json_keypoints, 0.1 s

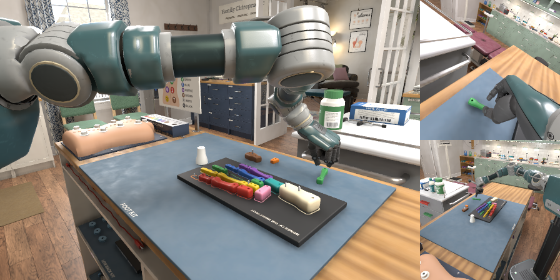R 355 -705 63, 21 -14 -97, -54 -84 0, 6, tips 15 32 124, 16 62 125, 6 44 74, -10 40 66, -21 40 59. Base. Camera -339 -373 362, 95 0 -30, -1 -100 -4
{"arm": {"points": [330.2, -688.9, 179.1, 362.5, -694.1, 62.9, 348.2, -716.1, 62.9], "thumb": [14.8, 31.5, 124.4], "index": [15.6, 61.8, 125.4], "middle": [6.3, 43.6, 74.2], "ring": [-10.2, 40.3, 65.8], "little": [-21.1, 39.6, 59.4]}, "base": [0.0, 0.0, 0.000]}

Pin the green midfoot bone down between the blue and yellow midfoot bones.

{"arm": {"points": [330.2, -689.3, 175.1, 362.8, -695.0, 59.0, 348.4, -717.2, 59.1], "thumb": [14.8, 31.3, 124.4], "index": [15.0, 61.4, 125.4], "middle": [6.3, 43.7, 74.3], "ring": [-10.2, 40.2, 65.7], "little": [-20.8, 39.6, 59.6]}}
